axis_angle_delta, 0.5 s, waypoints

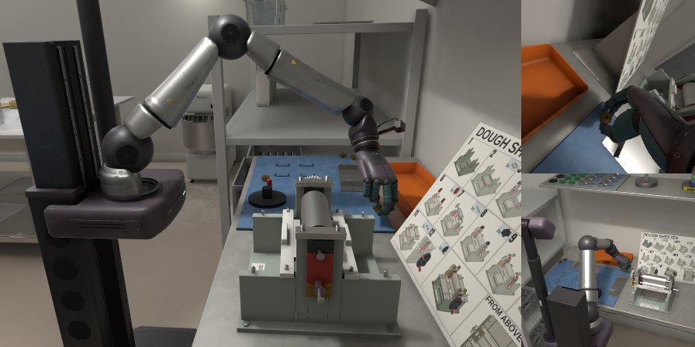R 651 16 44, -1 2 -100, 32 -95 -2, 17, tips 15 32 124, 24 64 125, 7 63 125, -10 40 59, -21 40 54. Base. Camera 450 -843 439, -9 94 -34, 100 8 -2

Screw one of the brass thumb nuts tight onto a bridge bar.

position: -3.5 -6.6 5.9; rotation: 0.21 0.12 0.97 24.0; gripper: 0.2; thumb: 0.1 1.2 -0.4; index: -0.1 -0.8 -0.2; middle: 0.0 -0.6 -0.2; ring: -0.1 0.2 -0.3; little: 0.0 0.1 -0.2
base: 0.0 0.0 0.0
